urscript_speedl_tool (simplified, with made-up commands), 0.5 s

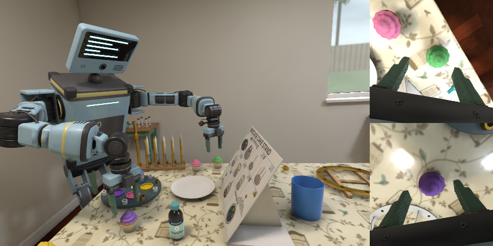R -223 378 594, 0 100 1, 66 0 75, 74. L 141 353 1039, 0 100 1, 83 0 55, 74. Base. Camera 470, -1 19 98, 100 6 0

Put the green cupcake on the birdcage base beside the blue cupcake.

right: speedl(in_tool([0.000, 0.000, 0.000, 0.00, 0.00, 0.00]), a=5)
right: rq_move(83)
left: speedl(in_tool([-0.007, 0.037, 0.047, 0.00, 0.00, 0.00]), a=5)
left: rq_move(83)
set_base([0.000, 0.000, 0.000])
